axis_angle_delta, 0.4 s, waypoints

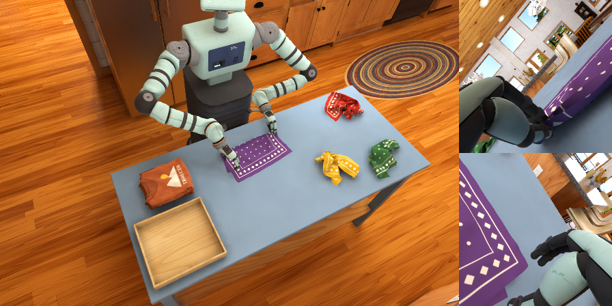R 512 -164 912, 3 1 -100, 91 41 3, 57, tips 13 4 104, 18 74 106, 3 74 105. L 406 127 865, 59 1 -81, -81 0 -59, 0, tips 13 -28 105, 18 -40 105, 7 -41 106. Base. Camera 1184 -519 2098, -50 26 -82, 42 91 3

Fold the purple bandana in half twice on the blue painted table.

right position: 0.7 -0.1 0.1; rotation: -0.18 0.54 0.82 0.9; gripper: 5.7; thumb: 0.0 0.0 0.0; index: 0.0 0.0 0.0; middle: 0.0 0.0 0.0
left position: 0.0 0.0 0.0; thumb: 0.3 -2.6 -1.1; index: -0.2 1.3 -0.7; middle: -0.3 0.9 -0.5
base: 0.0 0.0 0.0
